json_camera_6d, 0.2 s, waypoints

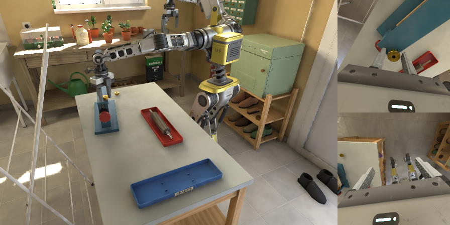R 12 -640 1679, 0 86 51, 76 -33 55, 110. L -328 -79 1159, 0 86 51, 58 -41 70, 42. Base. Camera 720, 0 -86 -51
{"right": {"position": [0.012, -0.640, 1.679], "rotation": [-0.645, -0.392, 0.656, 0.765, -0.328, 0.555], "gripper": 0.110}, "left": {"position": [-0.328, -0.079, 1.159], "rotation": [-0.817, -0.296, 0.496, 0.577, -0.414, 0.704], "gripper": 0.042}, "base": [0.000, 0.000, 0.000]}

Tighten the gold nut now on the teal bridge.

{"right": {"position": [0.012, -0.640, 1.679], "rotation": [-0.645, -0.392, 0.656, 0.764, -0.328, 0.555], "gripper": 0.110}, "left": {"position": [-0.328, -0.079, 1.159], "rotation": [-0.991, -0.070, 0.117, 0.136, -0.506, 0.851], "gripper": 0.042}, "base": [0.000, 0.000, 0.000]}
